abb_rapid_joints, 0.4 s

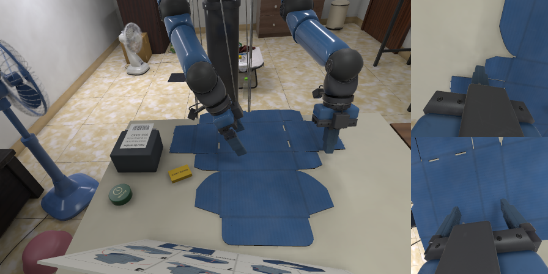R joints -18 31 51 25 -74 -77, 584 37 854, 1 42 -91, 100 -2 0, 94. L joints 8 22 65 3 -72 -9, 621 279 842, 26 -1 -97, -2 -100 0, 0. Torso joints 769. Base. Camera 1109 -7 1323, -75 -8 -65, -4 100 -8
T_ROB_R: MoveAbsJ [-17.5,30.9,50.5,24.5,-74.3,-76.6], vmax, fine, tool0;
T_ROB_R: g_MoveTo 94.0;
T_ROB_L: MoveAbsJ [7.7,22.3,64.5,2.6,-72.0,-9.2], vmax, fine, tool0;
T_ROB_L: g_MoveTo 0.0;
Set_torso [769.0];
Set_base [0.0,0.0,0.0];

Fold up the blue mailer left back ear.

T_ROB_R: MoveAbsJ [-17.6,35.0,35.9,25.7,-64.6,-81.2], vmax, fine, tool0;
T_ROB_L: MoveAbsJ [7.6,23.8,57.7,2.6,-66.6,-8.8], vmax, fine, tool0;
T_ROB_L: g_MoveTo 0.1;
Set_base [0.0,0.1,0.0];
